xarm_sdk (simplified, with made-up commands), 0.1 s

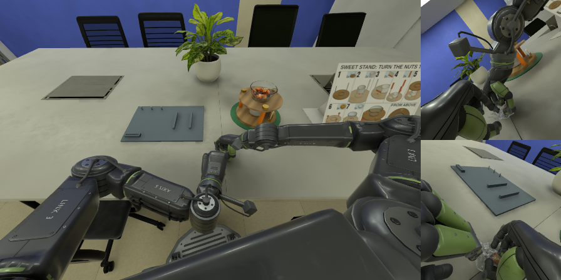R 397 -153 4, -12 33 -94, 94 33 0, 9, tips 17 29 107, 18 64 108, 6 43 74, -10 40 67, -22 39 60. L 339 -130 57, 49 -25 -83, -75 36 -55, 11, tips 15 -28 125, 16 -66 125, 6 -43 74, -10 -40 66, -22 -39 59. Base. Head -16 50. Camera 95 -23 507, 61 -17 -77, -27 -96 0
right.set_servo_cartesian([396.9, -153.1, 3.7, 179.9, -20.3, 109.5])
right.set_gripper_position(82)
right.move_thumb(17.2, 29.4, 106.9)
right.move_index(17.8, 64.1, 107.6)
right.move_middle(6.3, 43.3, 74.3)
right.move_ring(-9.7, 40.2, 66.6)
right.move_little(-21.5, 39.0, 60.0)
left.set_servo_cartesian([338.8, -130.2, 57.4, -146.5, -0.6, -115.9])
left.set_gripper_position(100)
left.move_thumb(15.2, -28.3, 124.6)
left.move_index(15.5, -65.8, 125.2)
left.move_middle(6.4, -43.5, 74.1)
left.move_ring(-9.7, -40.0, 65.9)
left.move_little(-21.6, -39.4, 59.1)
base.move(0.0, 0.0, 0.0)
head.move(-15.6, 50.4)

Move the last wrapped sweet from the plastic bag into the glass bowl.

right.set_servo_cartesian([396.9, -152.7, -1.4, 179.9, -20.3, 109.5])
right.move_thumb(17.2, 29.3, 106.9)
right.move_index(17.7, 63.9, 108.1)
right.move_middle(6.3, 43.3, 74.5)
right.move_ring(-9.8, 40.2, 66.7)
right.move_little(-21.4, 39.0, 60.1)
left.set_gripper_position(104)
left.move_thumb(15.2, -28.4, 124.6)
left.move_index(15.6, -66.0, 125.6)
left.move_middle(6.3, -43.6, 74.3)
left.move_ring(-9.8, -39.9, 65.9)
left.move_little(-21.5, -39.4, 59.1)
